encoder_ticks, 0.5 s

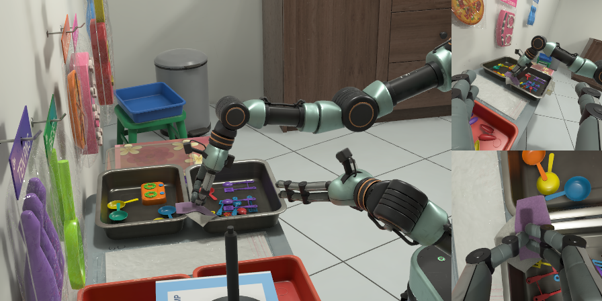R joints 66 -6 36 1 -77 100, 783 -154 489, 40 9 -91, -7 -99 -13, 0, tips 0 -6 143, 12 6 145, -12 6 145. L joints 30 35 100 103 -71 56, 586 192 707, 40 -91 -13, -89 -42 19, 126, tips 0 75 145, 12 -74 147, -12 -74 147. Torso joints 226. Camera 916 1405 1329, -12 -90 -41, -99 15 -4
2797,1981,2452,2060,1168,3188,0,0,-6,143,12,6,145,-12,6,145,2390,2442,3190,3215,1238,2680,126,0,75,145,12,-74,147,-12,-74,147,226

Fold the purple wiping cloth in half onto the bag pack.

2792,1910,2436,1837,1234,3197,36,0,-28,146,12,26,147,-12,26,147,2390,2442,3190,3215,1238,2680,126,0,75,145,12,-74,147,-12,-74,147,226
